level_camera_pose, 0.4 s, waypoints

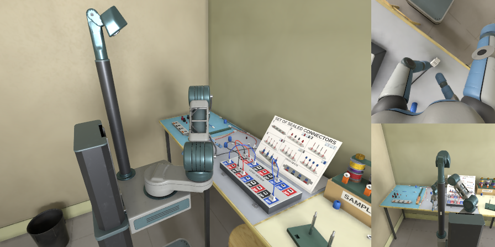R 71 678 1088, 0 100 0, -26 0 97, 25, tips 0 -22 158, 124 0 138, 0 22 158, -124 0 138. Base. Camera 731, -2 40 92, 100 5 0
R518670522500600500474500597025t500500500i500500500m500500500r500500500 B500500500

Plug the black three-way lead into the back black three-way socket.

R518679522500600500473500596025m500499499
